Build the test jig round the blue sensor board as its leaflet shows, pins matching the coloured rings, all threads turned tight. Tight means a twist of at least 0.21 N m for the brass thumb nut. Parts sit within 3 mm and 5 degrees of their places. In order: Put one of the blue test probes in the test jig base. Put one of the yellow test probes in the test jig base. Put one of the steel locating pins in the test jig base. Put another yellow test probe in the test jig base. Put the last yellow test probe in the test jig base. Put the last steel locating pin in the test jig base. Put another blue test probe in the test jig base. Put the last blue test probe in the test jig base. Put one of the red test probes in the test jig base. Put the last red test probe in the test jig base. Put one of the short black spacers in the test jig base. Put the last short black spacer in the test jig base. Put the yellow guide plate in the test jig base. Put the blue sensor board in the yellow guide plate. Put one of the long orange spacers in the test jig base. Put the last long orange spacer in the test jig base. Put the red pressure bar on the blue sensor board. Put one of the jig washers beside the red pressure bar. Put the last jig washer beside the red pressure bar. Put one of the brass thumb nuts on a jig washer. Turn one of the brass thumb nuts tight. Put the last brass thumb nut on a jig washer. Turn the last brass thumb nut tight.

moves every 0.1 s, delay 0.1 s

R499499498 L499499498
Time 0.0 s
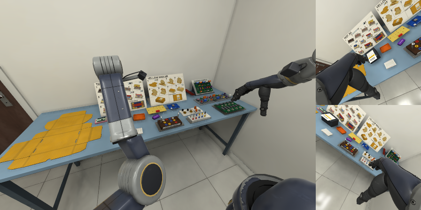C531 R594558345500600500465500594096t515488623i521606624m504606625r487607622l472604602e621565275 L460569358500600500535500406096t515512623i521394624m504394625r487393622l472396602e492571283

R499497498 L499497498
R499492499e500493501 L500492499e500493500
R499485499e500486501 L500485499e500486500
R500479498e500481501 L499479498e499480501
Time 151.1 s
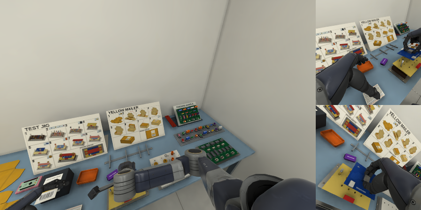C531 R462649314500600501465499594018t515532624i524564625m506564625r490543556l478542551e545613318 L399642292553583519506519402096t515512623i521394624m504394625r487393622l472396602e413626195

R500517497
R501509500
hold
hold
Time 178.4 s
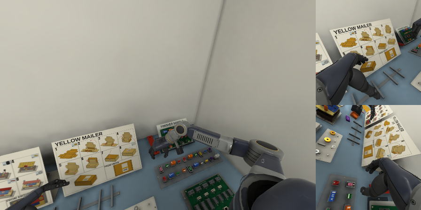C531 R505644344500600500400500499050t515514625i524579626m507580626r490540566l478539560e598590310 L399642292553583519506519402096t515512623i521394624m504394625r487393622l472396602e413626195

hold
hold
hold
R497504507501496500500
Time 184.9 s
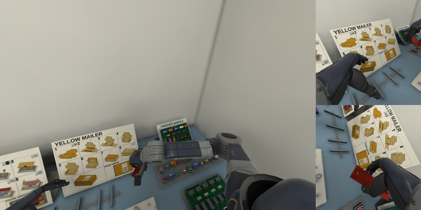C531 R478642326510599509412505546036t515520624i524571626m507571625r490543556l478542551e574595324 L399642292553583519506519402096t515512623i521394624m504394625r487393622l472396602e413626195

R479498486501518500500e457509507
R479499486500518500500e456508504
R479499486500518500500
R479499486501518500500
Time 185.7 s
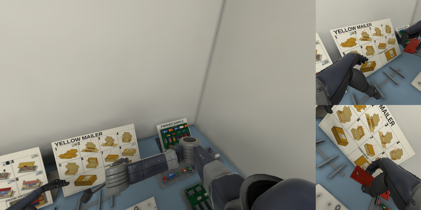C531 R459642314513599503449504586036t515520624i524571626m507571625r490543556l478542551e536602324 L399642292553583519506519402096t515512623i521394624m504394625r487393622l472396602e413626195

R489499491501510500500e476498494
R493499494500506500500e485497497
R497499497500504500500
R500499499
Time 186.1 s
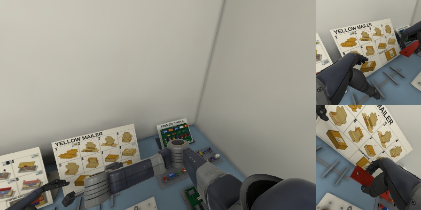C531 R453642310513599501464504593036t515520624i524571626m507571625r490543556l478542551e525602321 L399642292553583519506519402096t515512623i521394624m504394625r487393622l472396602e414626195

hold
hold
hold
hold
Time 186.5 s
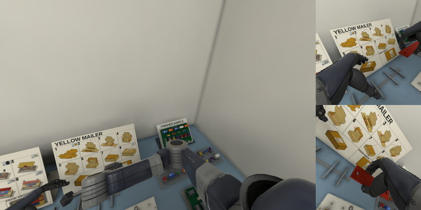C531 R453642310513599501466504594036t515520624i524571626m507571625r490543556l478542551e524602321 L399642292553583519506519402096t515512623i521394624m504394625r487393622l472396602e413626195

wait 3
B498502500
B494508500
B487516500
R500498497 B479525500
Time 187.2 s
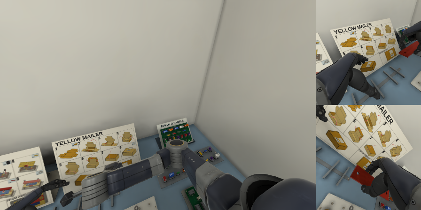C531 R452642310513599501465504594036t515520624i524571626m507571625r490543556l478542551e523602320 L399642291553583519506519402096t515512623i521394624m504394625r487393622l472396602e413626194

B473532499
B468538499
B464543500
B461547500
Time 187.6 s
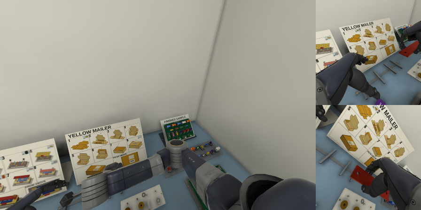C531 R453641310513599501465504594036t515520624i524571626m507571625r490543556l478542551e524602320 L399642291553583519506519402096t515512623i521394624m504394625r487393622l472396602e413626194

B459549499
B458550499
B459549500
B461546500
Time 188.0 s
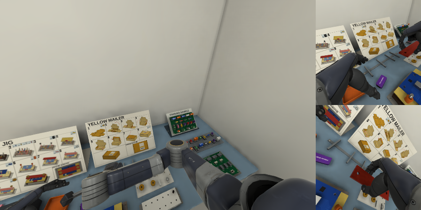C531 R453641310513599501465504594036t515520624i524571626m507571625r490543556l478542551e524602321 L399642292553583519506519402096t515512623i521394624m504394625r487393622l472396602e414626195

B464543500
B469538500
Rt503530491m499487496 B474532499
B479524499
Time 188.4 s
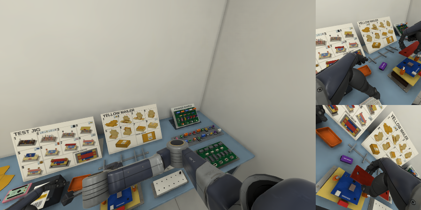C531 R453641311513599501465503594036t515520624i524571626m507571625r490543556l478542551e525602322 L399642293553583520507519402096t515512623i521394624m504394625r487393622l472396602e414626196

B486517500
B493508500
hold
hold
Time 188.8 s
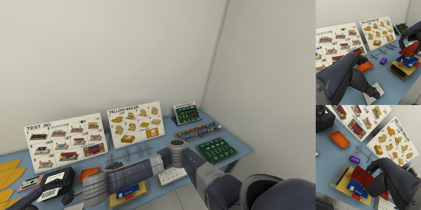C531 R454641311513599501465503594036t515520624i524571626m506572626r490543556l478542551e525602322 L399642293553583520506519402096t515512623i521394624m504394625r487393622l472396602e414626197

hold
hold
R499498496500500500500
hold
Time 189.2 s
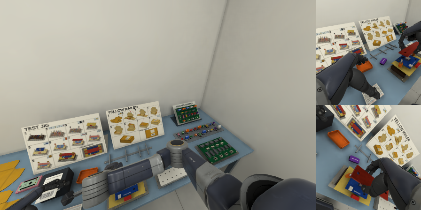C531 R453642310513599501465504594036t515520624i524571626m506572626r490543556l478542551e524602320 L399642292553583519506519402096t515512623i521394624m504394625r487393622l472396602e413626195

hold
hold
hold
hold
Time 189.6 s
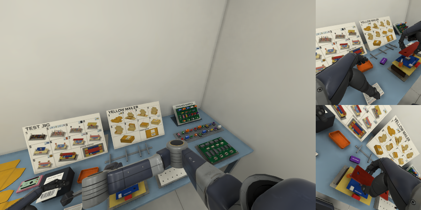C531 R453641310513599501466504594036t515520624i524571626m506572626r490543556l478542551e524602321 L399642292553583519506519402096t515512623i521394624m504394625r487393622l472396602e414626195

R501504500500500499500
R501509501
R501511502500500499500
R502511503500500498500
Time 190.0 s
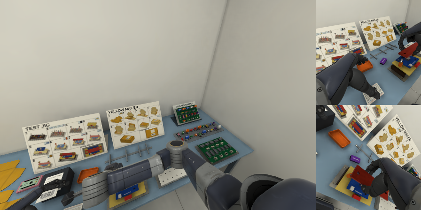C531 R453644310514599500466504594036t515520624i524571626m506572626r490543556l478542551e524603320 L399642292553583519506519402096t515512623i521394624m504394625r487393622l472396602e414626195

R502510502
R502508501501500499500
R502504501
R501501500
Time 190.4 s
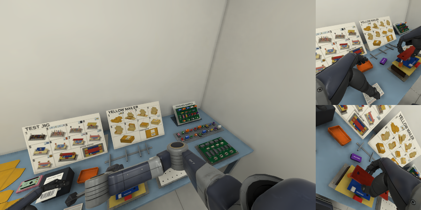C531 R453648312516599501466505594036t515520624i524571626m506572626r490543556l478542551e525605320 L399642292553583519506519402096t515512623i521394624m504394625r487393622l472396602e413626195

hold
hold
R501502499500499500500
R501505498
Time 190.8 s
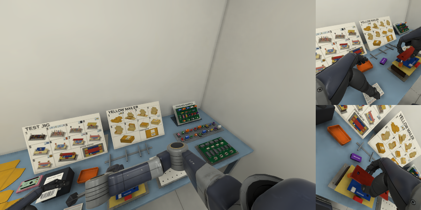C531 R453649312516599501466505594036t515520624i524571626m506572626r490543556l478542551e525605320 L399642292553583519506519402096t515512623i521394624m504394625r487393622l472396602e413626195

R501506499
R501506499
hold
hold
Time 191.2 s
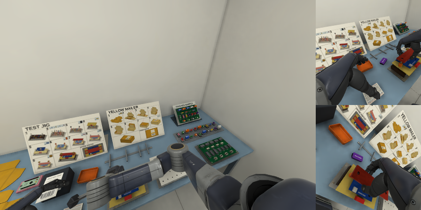C531 R453652312516599501465505594036t515520624i524571626m506572626r490543556l478542551e525606319 L399642292553583519506519402096t515512623i521394624m504394625r487393622l472396602e413626195

hold
R501502500501500501500
R501505500
R501505500501500500500
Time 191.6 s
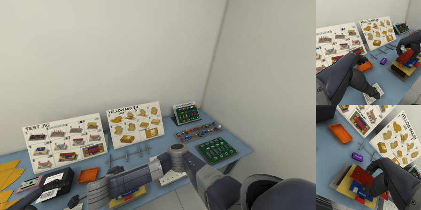C531 R453653312516599502465504594036t515520624i524571626m506572626r490543556l478542551e526606319 L399642292553583519506519402096t515512623i521394624m504394625r487393622l472396602e413626195

R501504500e498498501
R501503500501500500500
hold
R502500499
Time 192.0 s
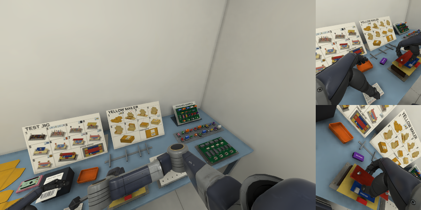C531 R453655312516599503465503594036t515520624i524571626m506571626r490543556l478542551e526606319 L399642292553583519506519402096t515512623i521394624m504394625r487393622l472396602e413626195

R502501499
hold
R502502498
R501504499
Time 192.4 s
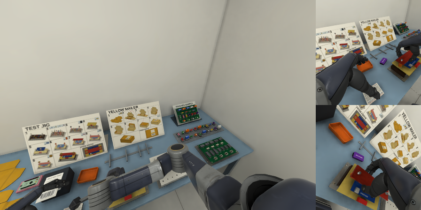C531 R453655312515599503465503594036t515520624i524571626m506572626r490543556l478542551e526607319 L399642292553583519506519402096t515512623i521394624m504394625r487393622l472396602e413626195

R501505500
R501502500
hold
hold
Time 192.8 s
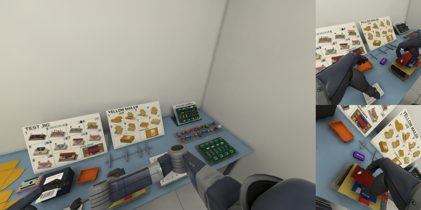C531 R453657312516599503465503594036t515520624i524571626m506572626r490543556l478542551e526607318 L399642292553583519506519402096t515512623i521394624m504394625r487393622l472396602e413626195

hold
Rt502523495i499488497m500490497
Rt501508499i500496499m500496499
R501500500t500499500i500501500m500501500
Rt500498500i500502500m500502500
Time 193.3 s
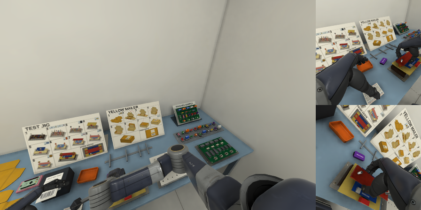C531 R453657312516599503465503594037t515519624i524571626m506572626r490543556l478542551e526607318 L399642292553583519506519402096t515512623i521394624m504394625r487393622l472396602e413626195

Rt500498500i500503500m500504500
Rt500497500i500504500m500504500
Rt500493500i500508500m500507500r500498504l501498502
Rt500495500l501497503
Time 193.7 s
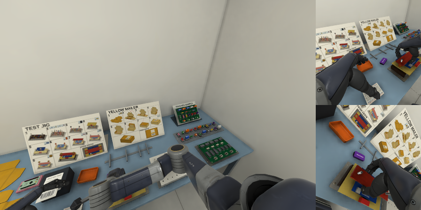C531 R453657312516599503465503594044t515516625i524575626m506576626r490543556l478542551e526607318 L399642292553583519506519402096t515512623i521394624m504394625r487393622l472396602e413626195

Rt500498500r500498507l500499504
Rr500500504l500499503
R501498499i499500500m500500499r500500503
R501491499r500500502l501500502
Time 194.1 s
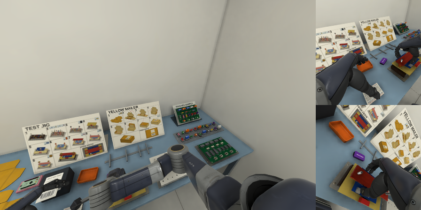C531 R453657312516599503465503594054t514512624i524581626m506581626r490541562l478539555e526607318 L399642292553583519506519402096t515512623i521394624m504394625r487393622l472396602e413626195

R502483500l501500502
R505476502r500500502
R510474506r500500502l500500502
R515479511e512490510
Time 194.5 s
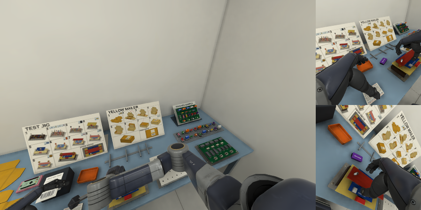C531 R454650312516599503465503594054t514512624i523581626m506581625r490541564l479539557e526605320 L399642292553583519506519402096t515512623i521394624m504394625r487393622l472396602e413626195

R518485514r500499501
R517492513l500500501
R512496509
R506499504
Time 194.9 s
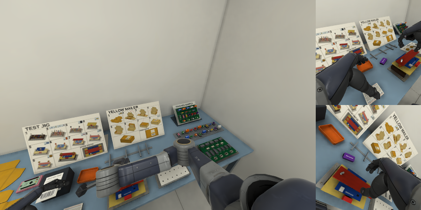C531 R460644318515599503465503594054t514512624i523581626m506581625r490540566l479539559e533603323 L399642292553583519506519402096t515512623i521394624m504394625r487393622l472396602e413626195

hold
hold
hold
hold
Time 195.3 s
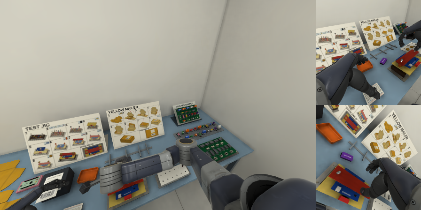C531 R461643319516599503465503594054t514512624i523581626m506581625r490540566l479539559e534603324 L399642292553583519506519402096t515512623i521394624m504394625r487393622l472396602e413626195

R502499500t501498501i500504501m499496499
Rt500490501i497512501m499482489
Rt500482500i494519500m499469472
Rt500480498i494519497m500470459
Rt501486497i495511497m501482467
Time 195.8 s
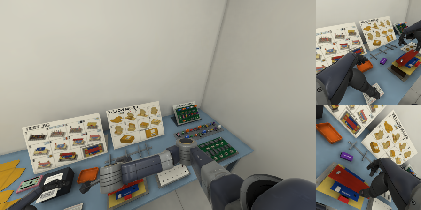C531 R461643319516599503465503594060t515502626i520594627m505561612r490540566l479539559e534603324 L399642292553583519506519402096t515512623i521394624m504394625r487393622l472396602e413626195

Rm501494482
Rt500497499m500498493
Rm500500495
Rm500500496
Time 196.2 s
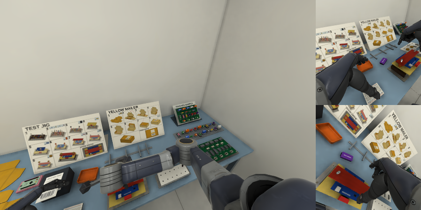C531 R461643319516599503465503594069t515488623i516603625m506543579r490540566l479539559e534603324 L399642292553583519506519402096t515512623i521394624m504394625r487393622l472396602e413626195

Ri500503499
hold
hold
hold
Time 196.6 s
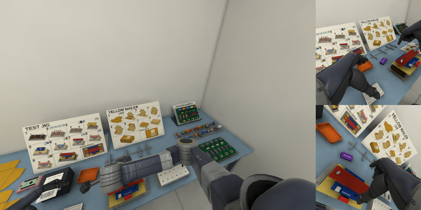C531 R461643319516599503465503594071t515488623i516605624m506543575r490540566l479539559e534603324 L399642292553583519506519402096t515512623i521394624m504394625r487393622l472396602e413626195

R507502509500500501500t500503501i499498501
R513504519500499502500t500505501i499496501
R515505524500497502500t500505501i499496501
R515506524500496502500t500506502i500494502e529497504
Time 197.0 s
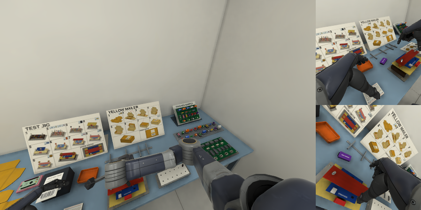C531 R464644324514599503464502593068t515490624i515603624m506543575r490540566l479539559e540603324 L399642292553583519506519402096t515512623i521394624m504394625r487393622l472396602e414626195

R516506523500495502500t501514502i501486503m500500498r500501498l500500499
R516505522500494502500t500505501i500495501m500500499r499500500l501500500
R517505522500493502500t500510501i500490501m500500498r500500499l500500499
R517505522500493502500t500498498i500503498m500500501r500500501l500500501
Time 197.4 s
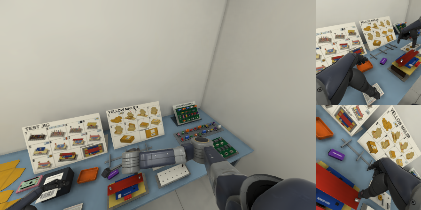C531 R470647334512599504457502590051t515502626i515592627m506543573r490540565l479539559e553603325 L399642292553583519506519402096t515512623i521394624m504394625r487393622l472396602e413626195

R518506521500494502500i500502499e529496496
R519506520500495502500t500498499i500503499
R519505519500496502500t500502499i500498500
R520506518500497502500t500506496i500494496
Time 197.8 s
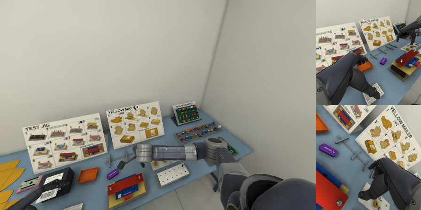C531 R477650344509600504449501586052t515501624i515593626m506543574r490540566l479539560e566602323 L399642292553583519506519402096t515512623i521394624m504394625r487393622l472396602e413626195

R521506518t500505495
R521505516500500502500t500504493i500496493e520498493
R522505515500502502500t500503494i500496492e519498492
R523505515500504502500t500505491i500496493e517500491
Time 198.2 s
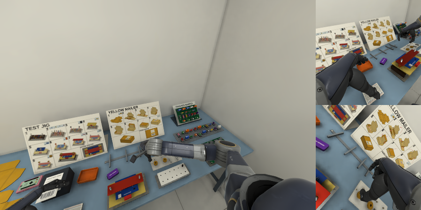C531 R486653352506600504446499584042t515507619i515586621m506543574r490540566l479539560e576601319 L399642292553583519506519402096t515512623i521394624m504394625r487393622l472396602e413626195

R522506513500505502500t500506491i500496492
R522506511500505502500t500506492i500496492
R522506510500505501500t501505495i501496494
R521506510500505501500t501505498i501496497
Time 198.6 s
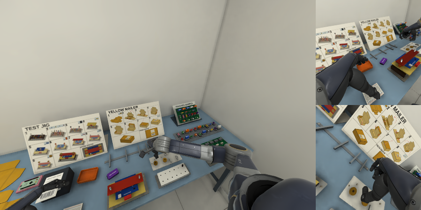C531 R495656358503600504452498588032t516514609i515580610m506543574r490540566l479539560e584602315 L399642292553583519506519402096t515512623i521394624m504394625r487393622l472396602e413626195

R519506509500505502500t501504499i501495499
R518507507500505502500t500505500i500495500e510501491
R518507506500504502500i500495500
R517506506500503502500i500495500
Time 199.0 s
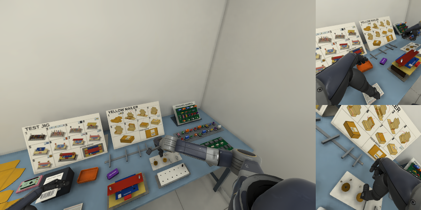C531 R503659362501600503459497591023t517520606i516574607m506543574r490540566l479539560e589604310 L399642292553583519506519402096t515512623i521394624m504394625r487393622l472396602e413626195

R516508505500503501500
R517510506t500501500i500496500
R519516507500502500500t500502500i500497500
R520522506t501503500i501497500
